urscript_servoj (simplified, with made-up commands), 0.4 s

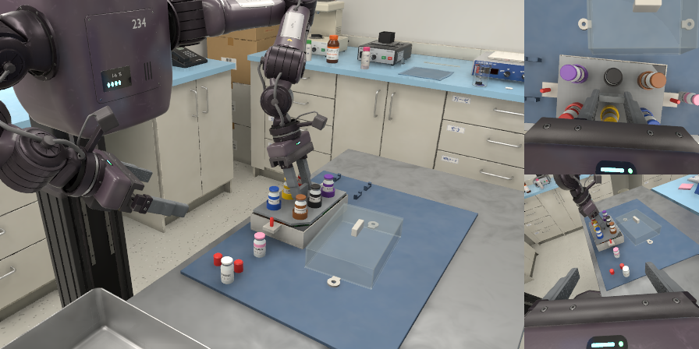R joints -20 59 23 137 -66 20 -120, 351 -142 1072, 19 84 -51, 95 -28 -11, 110. L joints 100 65 -118 132 -64 -27 -28, 402 228 937, 34 0 -94, -1 -100 0, 39. Torso joints 777. Base. Camera 868 -600 1420, -52 74 -43, 82 57 0
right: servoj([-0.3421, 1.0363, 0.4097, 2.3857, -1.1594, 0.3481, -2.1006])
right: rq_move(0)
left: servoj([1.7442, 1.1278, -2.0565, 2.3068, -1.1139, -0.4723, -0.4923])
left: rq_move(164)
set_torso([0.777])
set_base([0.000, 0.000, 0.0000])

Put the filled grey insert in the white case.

right: servoj([-0.3434, 1.0356, 0.4110, 2.3861, -1.1599, 0.3482, -2.1013])
left: servoj([1.7141, 1.1222, -2.0677, 2.2908, -1.0799, -0.4992, -0.5150])
left: rq_move(179)
